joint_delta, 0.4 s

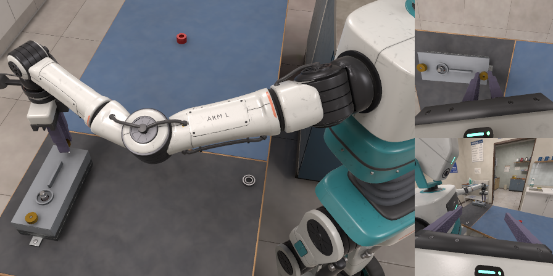R joints 22 47 37 130 -45 89 -5, 275 -197 428, 16 97 -19, 97 -19 -16, 128. L joints 52 70 -33 53 -112 99 40, 413 673 98, 0 0 -100, 91 -42 0, 23. Torso joints 402. Base. Camera -312 654 883, 57 -29 -77, -46 -89 0

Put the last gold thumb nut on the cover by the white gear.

R500500501500500500500500 L477495498495507475500477 B500500500
